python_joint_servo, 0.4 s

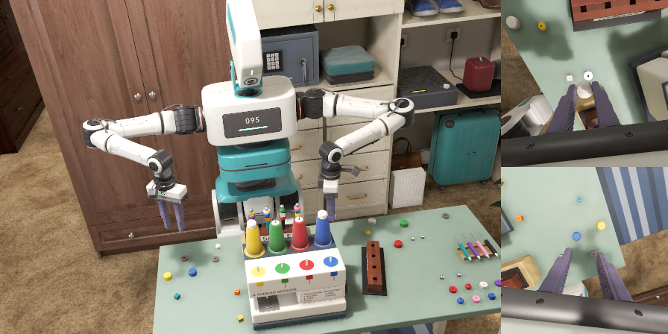R joints 119 76 -120 130 -86 84 -97, 336 -313 232, 0 0 -100, -50 -86 0, 44. L joints 91 64 -104 135 -99 81 -33, 315 237 169, 0 0 -100, 96 -27 0, 28. Torso joints 397. Base. Camera 1663 -105 1270, -84 5 -54, 11 99 -9
right.servo_j([2.076, 1.318, -2.087, 2.270, -1.496, 1.474, -1.697])
right.gripper.move(0.044)
left.servo_j([1.587, 1.115, -1.810, 2.360, -1.731, 1.411, -0.582])
left.gripper.move(0.028)
torso.move(0.397)
base.move(0.000, 0.000, 0.000)

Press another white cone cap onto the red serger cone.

right.servo_j([2.076, 1.319, -2.087, 2.270, -1.496, 1.474, -1.698])
left.servo_j([1.715, 0.908, -1.655, 2.186, -1.487, 1.545, -0.564])
left.gripper.move(0.020)
